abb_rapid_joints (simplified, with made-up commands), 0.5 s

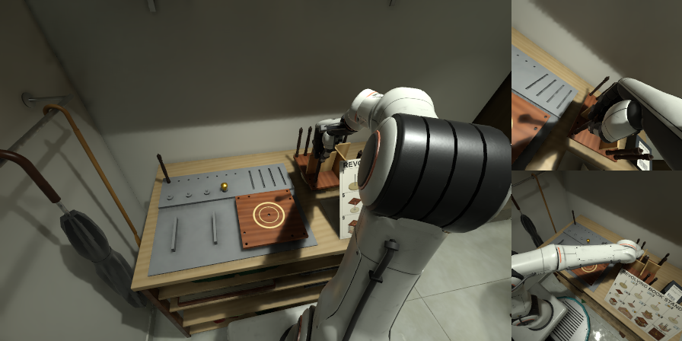R joints 31 10 102 18 45 -61, 618 -236 1046, 0 0 -100, 100 0 0, 4, tips 21 53 176, 34 77 178, 8 79 178, -14 61 79, -31 59 72. Torso joints 495. Base. Camera 23 139 1568, 72 -14 -67, -19 -98 0
MoveAbsJ [31.1,10.1,102.2,17.9,44.8,-61.3], v10, fine, tool0;
g_MoveTo 3.6;
Set_thumb [21.3,52.9,176.4];
Set_index [33.6,76.7,178.4];
Set_middle [8.4,78.8,177.7];
Set_ring [-14.0,61.3,79.2];
Set_little [-31.1,59.4,72.1];
Set_torso [494.7];
Set_base [0.0,0.0,0.0];

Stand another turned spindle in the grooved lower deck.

MoveAbsJ [30.9,10.7,104.4,20.6,41.8,-62.8], v50, fine, tool0;
g_MoveTo 0.0;
Set_thumb [21.6,61.7,174.0];
Set_index [32.2,72.0,176.0];
Set_middle [9.0,74.3,175.7];
Set_ring [-14.3,60.9,79.0];
Set_little [-30.6,59.4,72.1];
Set_base [0.0,0.1,0.0];
